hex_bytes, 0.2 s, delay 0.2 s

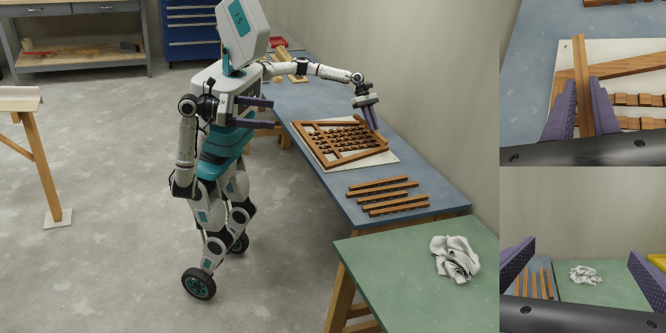R 89 638 1175, 100 7 -2, -2 1 -100, 128. L 650 1028 1789, 31 71 -63, -90 1 -44, 19. Base. Camera 1130, 2 58 81, 100 -4 0

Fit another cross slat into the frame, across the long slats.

80080080080080080000070086481978C85086EFFB800800800
